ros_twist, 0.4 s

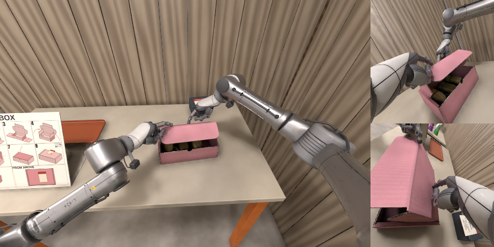R 742 -109 904, 0 -3 -100, 29 96 -3, 0, tips 27 85 102, 29 121 131, 5 43 70, -11 40 64. L 600 76 936, 39 -47 -79, -75 34 -57, 0, tips 27 -85 102, 31 -118 131, 5 -44 70, -11 -41 63. Base. Head -2 39. Camera 141 -2 1400, 77 -2 -64, -3 -100 0

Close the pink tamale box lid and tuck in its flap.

right_twist: {linear: {x: 0.000, y: -0.002, z: 0.000}, angular: {x: 0.00, y: 0.00, z: 0.00}}
right_gripper: {position: 0.000}
right_thumb: {thumb_x: 0.000, thumb_y: 0.000, thumb_z: 0.000}
right_index: {index_x: 0.003, index_y: -0.002, index_z: 0.001}
right_middle: {middle_x: 0.000, middle_y: 0.000, middle_z: 0.000}
right_ring: {ring_x: 0.000, ring_y: 0.000, ring_z: 0.000}
left_twist: {linear: {x: -0.083, y: -0.140, z: -0.014}, angular: {x: 0.34, y: -0.32, z: -0.02}}
left_gripper: {position: 0.000}
left_thumb: {thumb_x: 0.000, thumb_y: 0.000, thumb_z: 0.000}
left_index: {index_x: 0.000, index_y: 0.000, index_z: 0.000}
left_middle: {middle_x: 0.000, middle_y: 0.000, middle_z: 0.000}
left_ring: {ring_x: 0.000, ring_y: 0.000, ring_z: 0.000}
cmd_vel: {linear: {x: 0.000, y: 0.000}, angular: {z: 0.000}}
head: {pan: 0.00, tilt: 0.00}
